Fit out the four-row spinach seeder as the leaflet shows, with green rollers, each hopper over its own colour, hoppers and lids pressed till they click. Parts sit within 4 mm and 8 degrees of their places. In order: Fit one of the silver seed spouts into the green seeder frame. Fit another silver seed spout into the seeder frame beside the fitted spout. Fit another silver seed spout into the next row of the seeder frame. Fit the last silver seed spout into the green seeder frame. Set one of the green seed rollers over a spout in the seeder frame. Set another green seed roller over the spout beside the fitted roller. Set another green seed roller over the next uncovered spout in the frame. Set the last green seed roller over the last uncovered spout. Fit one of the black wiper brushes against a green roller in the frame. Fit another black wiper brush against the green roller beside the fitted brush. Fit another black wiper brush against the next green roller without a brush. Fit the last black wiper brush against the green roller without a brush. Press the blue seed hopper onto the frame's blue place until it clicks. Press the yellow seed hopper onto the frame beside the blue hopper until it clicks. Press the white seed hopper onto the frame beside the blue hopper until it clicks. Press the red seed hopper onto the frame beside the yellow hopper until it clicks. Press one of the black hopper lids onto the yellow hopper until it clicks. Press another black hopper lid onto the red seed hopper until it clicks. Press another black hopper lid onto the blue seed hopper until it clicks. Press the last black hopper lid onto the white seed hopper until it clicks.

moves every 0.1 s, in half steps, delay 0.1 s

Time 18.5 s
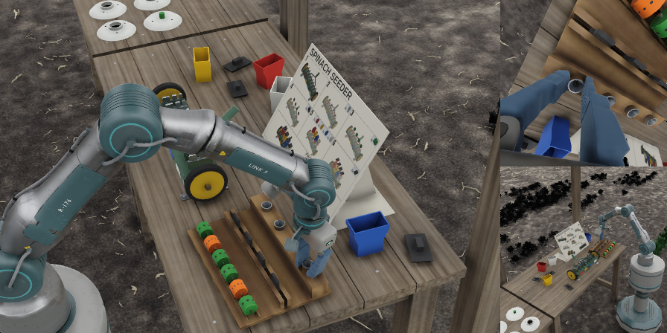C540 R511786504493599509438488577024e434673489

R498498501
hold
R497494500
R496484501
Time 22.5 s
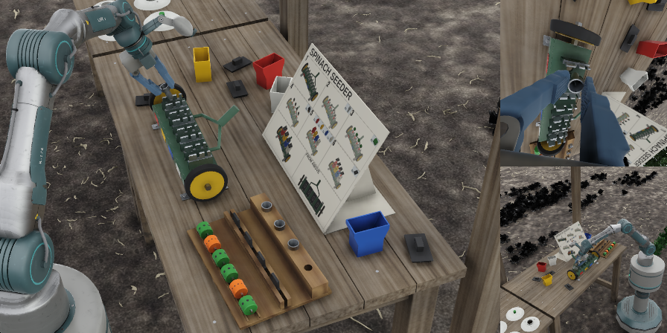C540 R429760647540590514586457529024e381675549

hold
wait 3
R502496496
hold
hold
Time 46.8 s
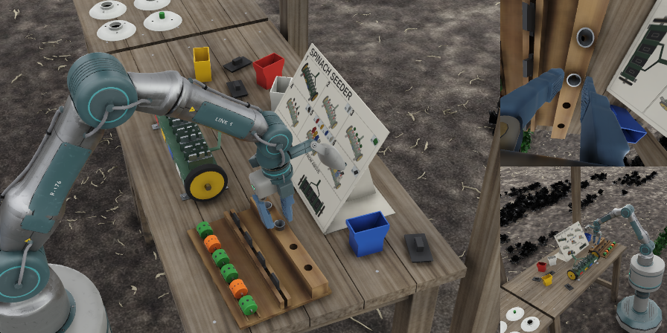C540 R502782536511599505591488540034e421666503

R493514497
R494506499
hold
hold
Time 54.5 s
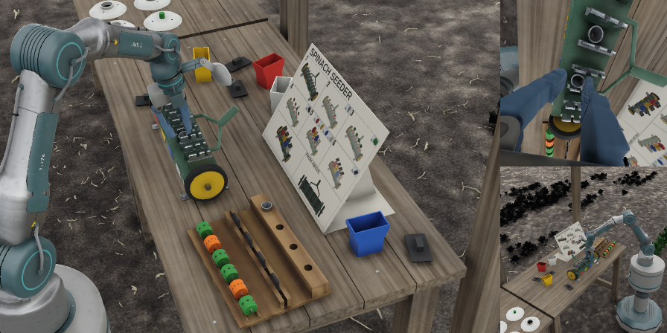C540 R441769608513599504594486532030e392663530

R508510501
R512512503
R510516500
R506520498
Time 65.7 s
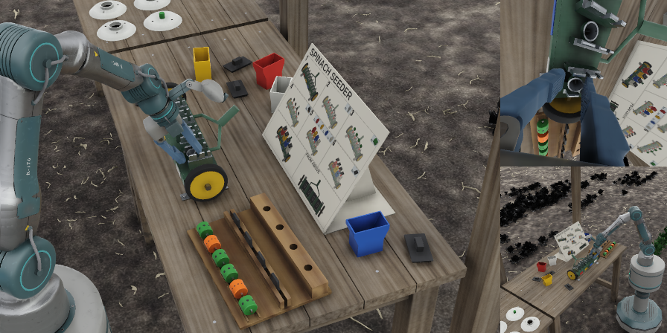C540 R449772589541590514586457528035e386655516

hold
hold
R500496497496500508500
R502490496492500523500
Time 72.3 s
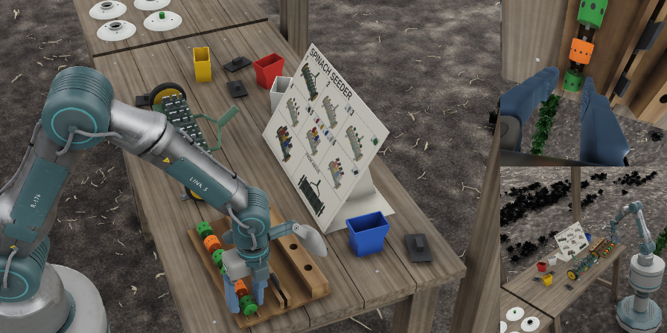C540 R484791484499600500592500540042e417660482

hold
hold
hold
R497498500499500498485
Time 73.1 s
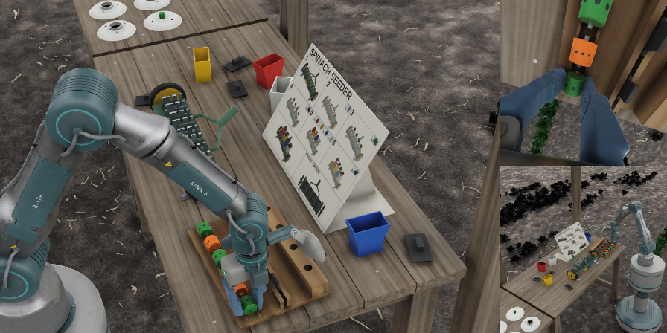C540 R483794483500600500592500540031e418660482

hold
R498498501500500500495
hold
hold
R499484498
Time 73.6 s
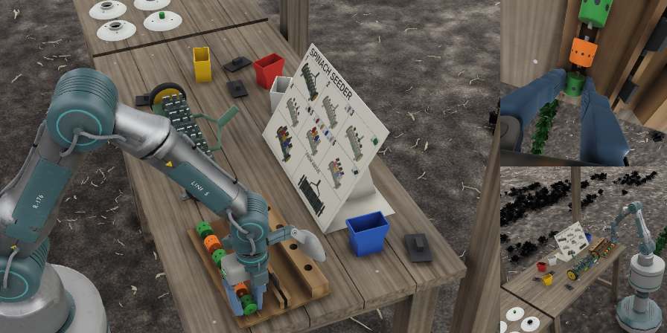C540 R483794483499600500592501540031e418660482

R499466498
R497440500
R496424501
R498430501
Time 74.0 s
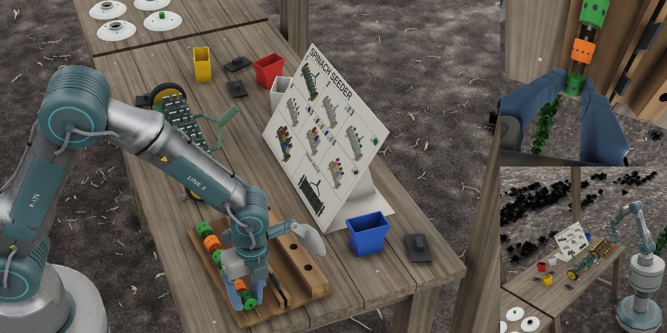C540 R483787483500600500592500540030e414658482

R498452501
R498478501
R497492500
hold
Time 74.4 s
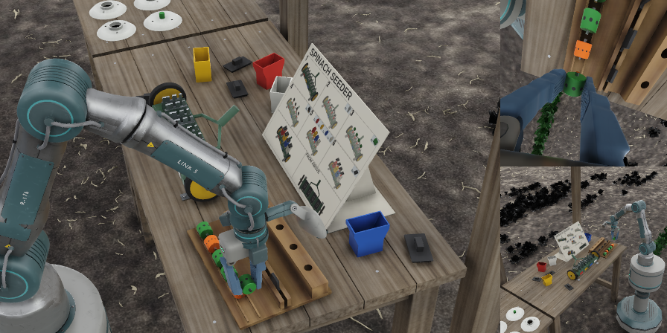C540 R483777483500600500592500540030e408655481

hold
B500501500
B504507500
B510518500
B518531499
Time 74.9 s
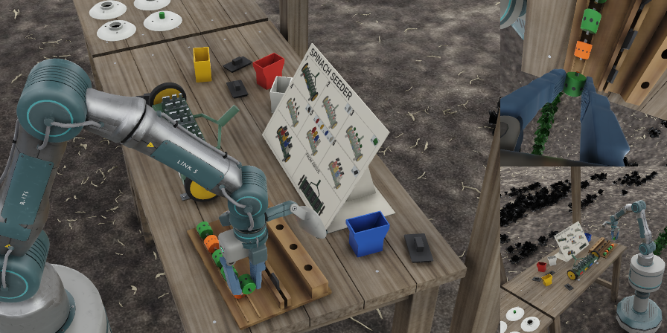C540 R483777484500600500592500540030e407655483

B523542499
B527549499
B529552500
B529552499
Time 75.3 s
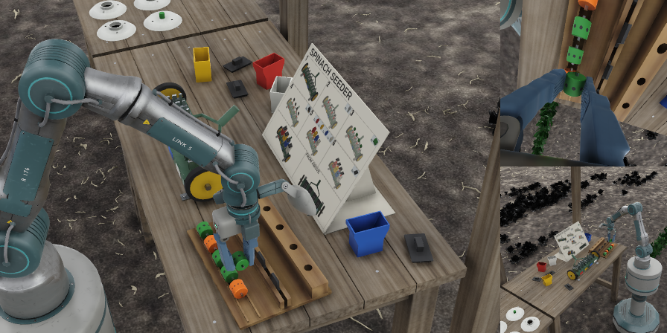C540 R479777503500600500592500540030e403655501

B527548499
B522540499
B516529500
B509516500
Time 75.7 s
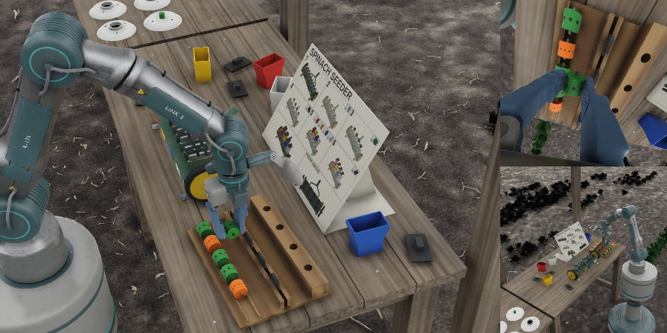C540 R474777525500600499592500540030e398655523

hold
hold
hold
hold
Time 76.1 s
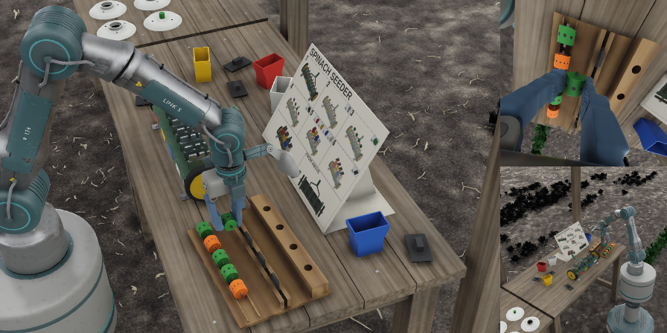C540 R473777529500600500592500540030e397655528

hold
hold
hold
R490486517
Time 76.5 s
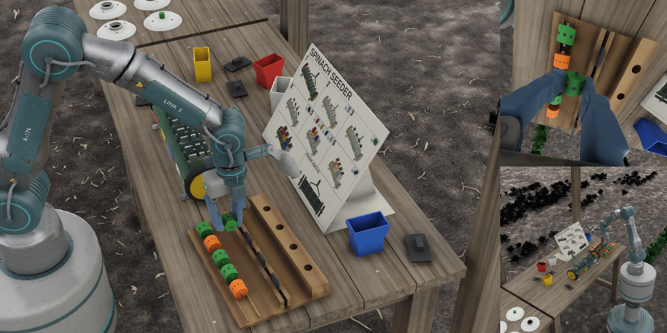C540 R473777529500600500592500540030e397655528

R484474539500500503500
R477462564496502505500
R469456581497502507500
R463456593497502507500
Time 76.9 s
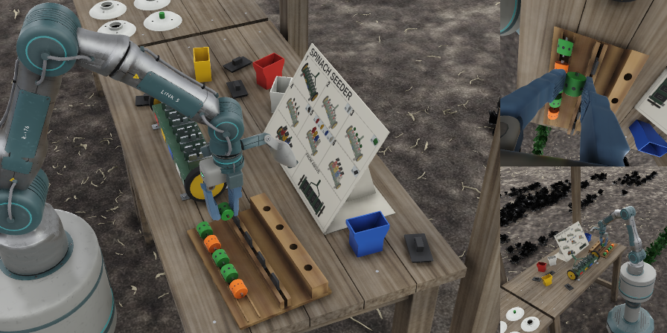C540 R470773537498600499592502539030e394654530

R461460600499502508500
R460466602499502508500
R461474604499502508500
R460482605499502508500
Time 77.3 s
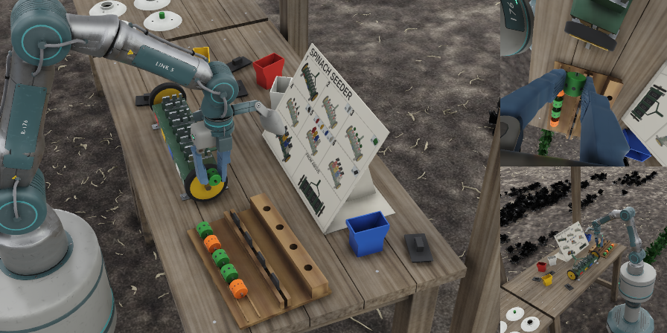C540 R463765557493600496592508537030e389652537

R459488608499502508500
R459494608499502508500
R459496608499502508500
R459498608499502508500
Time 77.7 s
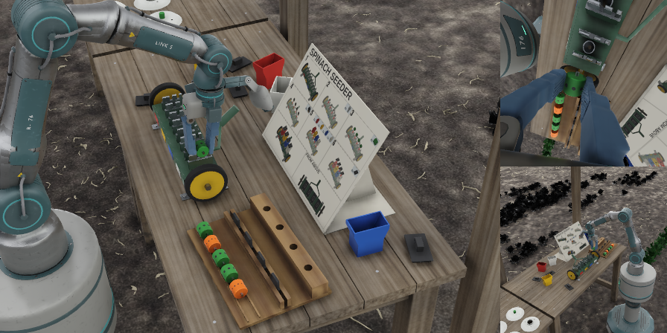C540 R455762580487599494592514536030e390654545

R459500608500502507500
R459500608500502507500
R461498607499502508500
R461498607500504510500
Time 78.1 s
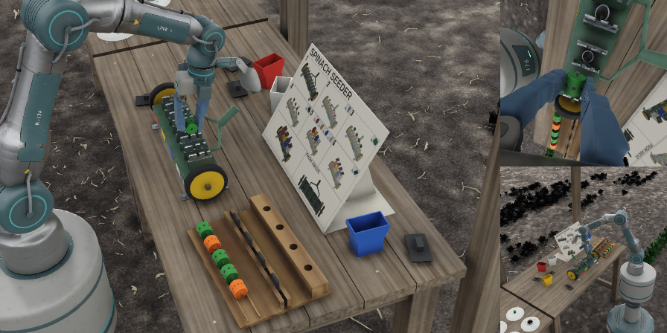C540 R447762603482598492592519534030e392657556

R461500607500504510500
R460500605500502507500
R460500605500502507500
R462504598499502508500
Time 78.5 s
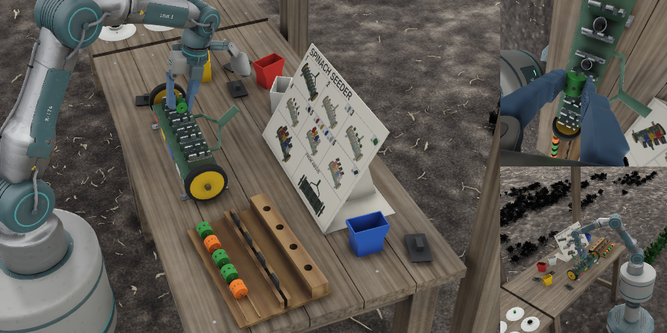C540 R440762626476597491591526532030e394664568

R467512588499502508500
R477518564
R485516538502502503500
R493508515
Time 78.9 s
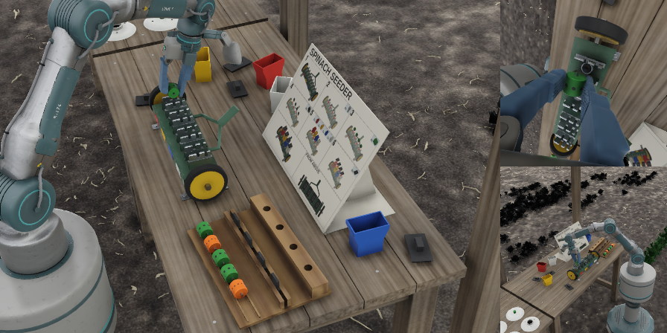C540 R433765645471595489590530530030e396672581

hold
hold
hold
hold
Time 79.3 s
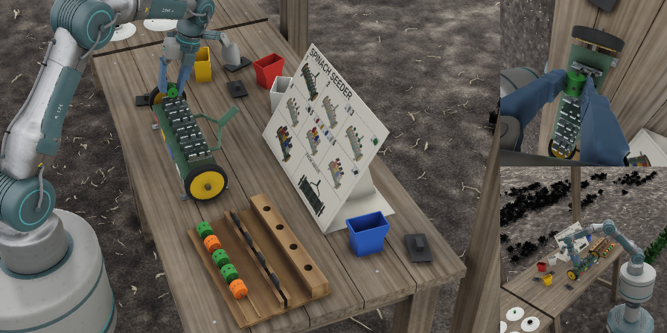C540 R432766647471595490590531530030e397673582

hold
R502498496
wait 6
R497498495
R494500495499498498500
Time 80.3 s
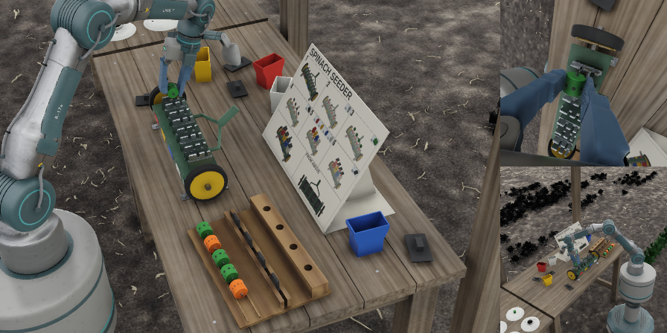C540 R433766647471595490590531530030e397673582

R495506496
R498514497
R500520497
R500522497
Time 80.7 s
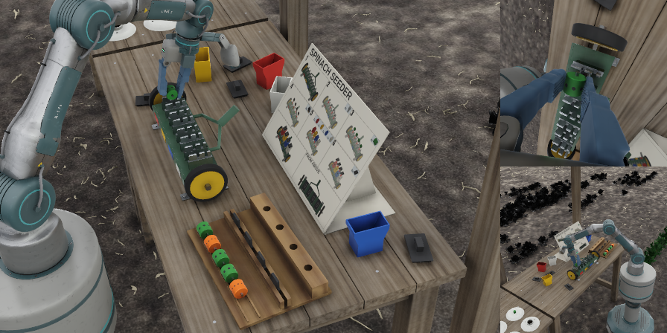C540 R432768647471595490590530531030e397673582

R500520497
R499520496
R499514496
R499510496
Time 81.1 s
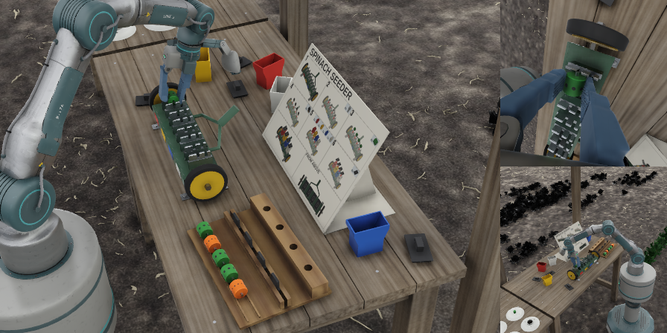C540 R432773647471595490590531531030e397675583

hold
hold
R500500497
hold
R500500497500500500512
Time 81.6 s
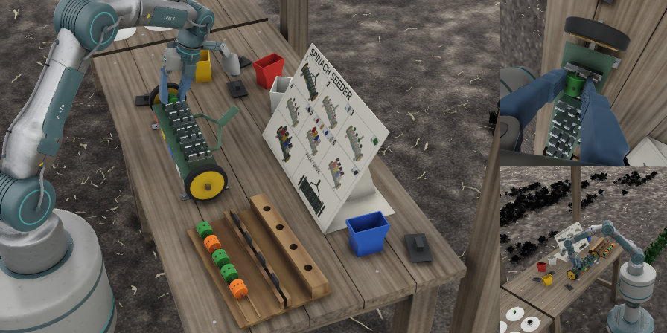C540 R432774647471595490590531531030e398675584

hold
hold
R499498496502500499500
hold
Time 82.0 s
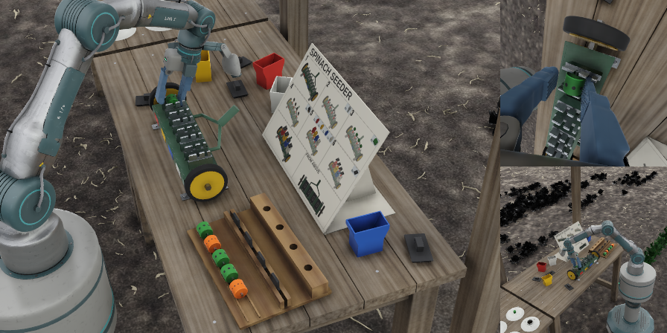C540 R432775647471595489590531530043e398675584

hold
R506486498
R513470501
R514448502
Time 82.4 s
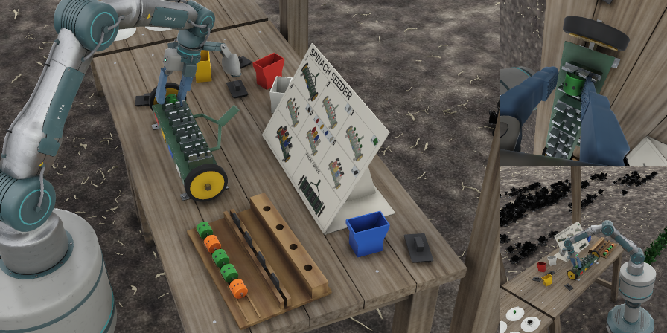C540 R432774647471595490590531531043e398675584

R513436493
R515442462500500497500
R521456430502498496500
R527474407502498496500
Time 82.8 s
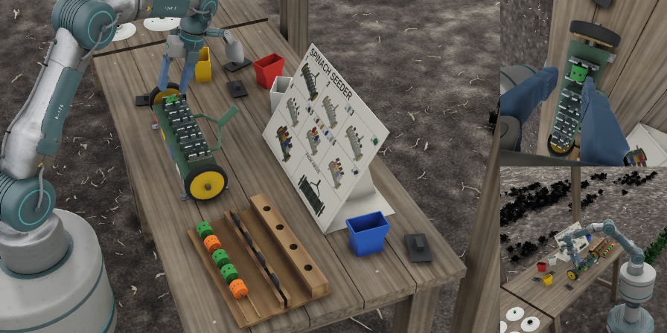C540 R436763645472595490590530531043e397672580

R530488397501498494500
R530498395503498493500
R529500393503498493500
R529502393501498494500
